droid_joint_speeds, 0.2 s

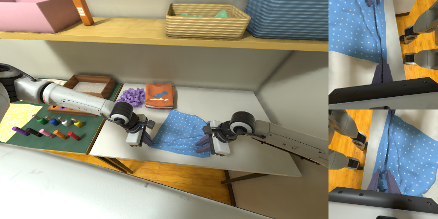R joints 63 45 -90 113 -107 66 -30, 366 -104 814, -4 28 -96, 99 14 0, 24. L joints 83 52 -117 125 -112 51 -4, 330 139 814, 3 -27 -96, -99 -14 1, 2. Torso joints 399. Base. Head 14 52. Camera 143 18 1361, 60 15 -79, 24 -97 0

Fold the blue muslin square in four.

[0.02, 0.01, 0.02, 0.03, 0.02, 0.03, 0.01, 0.81, 0.00, 0.00, 0.00, 0.00, 0.00, 0.00, 0.00, 1.00, 0.000, 0.000, 0.000, 0.00, 0.00, 0.00]
